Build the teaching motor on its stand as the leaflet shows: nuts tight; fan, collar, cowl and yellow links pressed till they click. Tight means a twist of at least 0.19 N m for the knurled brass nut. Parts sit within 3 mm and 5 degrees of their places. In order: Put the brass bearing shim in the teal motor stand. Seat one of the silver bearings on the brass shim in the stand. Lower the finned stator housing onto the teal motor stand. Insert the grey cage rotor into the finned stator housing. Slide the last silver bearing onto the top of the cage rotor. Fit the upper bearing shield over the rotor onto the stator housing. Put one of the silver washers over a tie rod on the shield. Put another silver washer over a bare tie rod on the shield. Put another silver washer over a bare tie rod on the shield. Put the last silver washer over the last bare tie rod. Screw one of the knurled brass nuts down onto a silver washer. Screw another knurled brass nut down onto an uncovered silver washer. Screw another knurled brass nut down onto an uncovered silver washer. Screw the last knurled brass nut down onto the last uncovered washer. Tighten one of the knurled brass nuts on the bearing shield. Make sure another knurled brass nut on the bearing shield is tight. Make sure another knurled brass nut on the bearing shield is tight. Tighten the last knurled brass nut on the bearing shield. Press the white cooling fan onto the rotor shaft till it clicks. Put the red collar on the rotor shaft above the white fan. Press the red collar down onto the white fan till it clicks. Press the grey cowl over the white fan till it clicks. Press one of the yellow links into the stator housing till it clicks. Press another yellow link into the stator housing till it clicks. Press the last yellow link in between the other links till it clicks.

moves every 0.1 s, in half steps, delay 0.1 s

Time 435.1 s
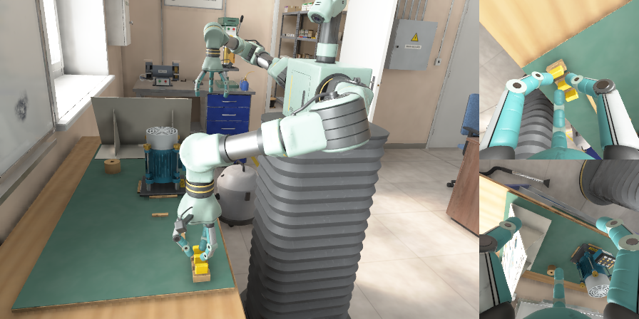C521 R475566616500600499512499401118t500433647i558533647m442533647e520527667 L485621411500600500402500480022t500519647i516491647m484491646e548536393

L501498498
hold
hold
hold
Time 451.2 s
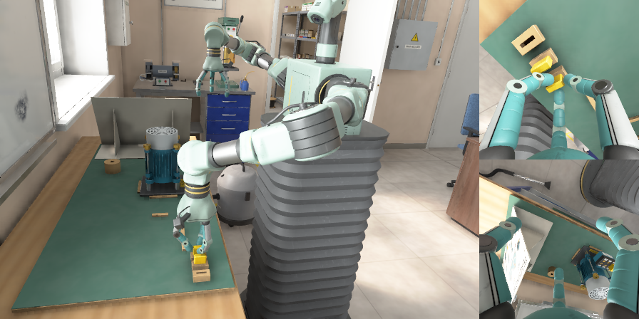C521 R475566617500600500513500401118t500433647i558533647m442533647e520527667 L482631429500600500402500482016t500516647i515492646m486492646e538543397

Lt500499500i500501500m501501500
Lt500496498i496503498m504503498
Lt500493496i491505495m509505495
Lt500490495i488507493m512506493
hold
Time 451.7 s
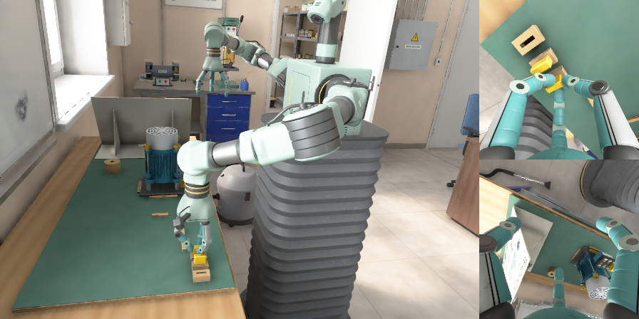C521 R475566617500600500513500401118t500433647i558533647m442533647e520527667 L482631429500600500402500482011t500512646i513493646m489494646e538543397

Lt500492496m510506494
Li489506494
hold
hold
L503476499
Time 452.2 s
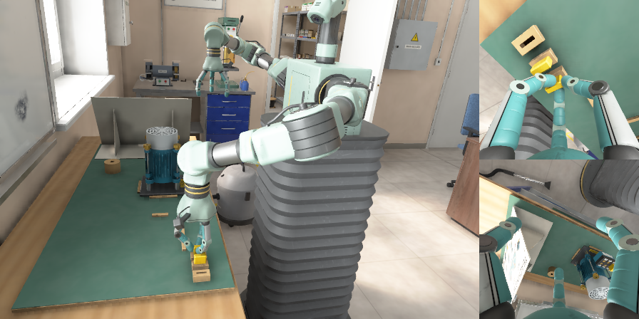C521 R475566617500600500513500401118t500433647i558533647m442533647e520527667 L482631429500600500402500482010t500512646i512493646m489494646e538543397

L502454501
L499424512500502500500
L497408529500510500500
L491404557500538500500
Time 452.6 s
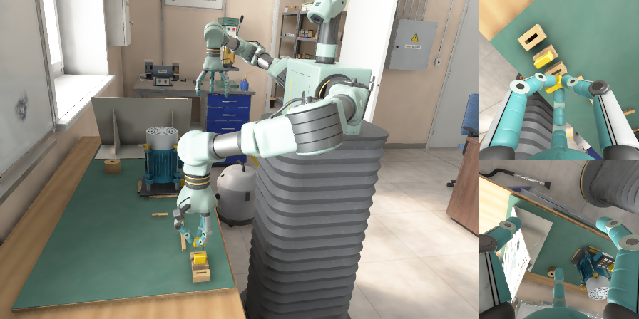C521 R475566617500600500513500401118t500433647i558533647m442533647e520527667 L481621430500600500401500483010t500512646i512493646m489494646e539538397

L487416583500568500500
L484434603498590499500
L483448614498598499500e428454550
L482458620500600500500e421458560
